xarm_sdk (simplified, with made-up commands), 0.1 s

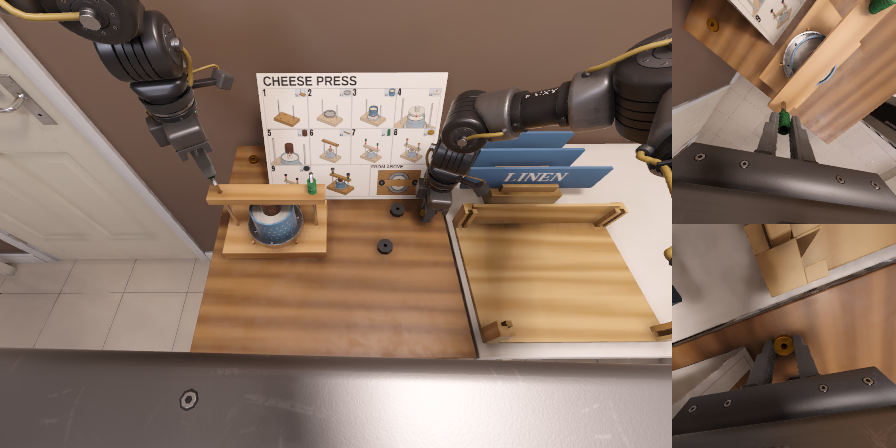R 541 -220 14, 0 -1 -100, -100 9 0, 27. L 481 247 240, 0 0 -100, -87 -50 0, 16. Base. Camera 118 2 641, 52 1 -85, 2 -100 0
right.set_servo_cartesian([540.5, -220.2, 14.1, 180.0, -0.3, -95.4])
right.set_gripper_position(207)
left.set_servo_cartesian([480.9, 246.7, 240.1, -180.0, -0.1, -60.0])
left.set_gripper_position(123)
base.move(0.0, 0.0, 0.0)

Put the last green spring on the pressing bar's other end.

right.set_servo_cartesian([540.5, -220.2, 14.0, 180.0, -0.3, -95.4])
right.set_gripper_position(141)
left.set_servo_cartesian([481.1, 246.7, 222.0, -180.0, -0.1, -60.0])
left.set_gripper_position(71)
base.move(-0.1, 0.0, 0.0)
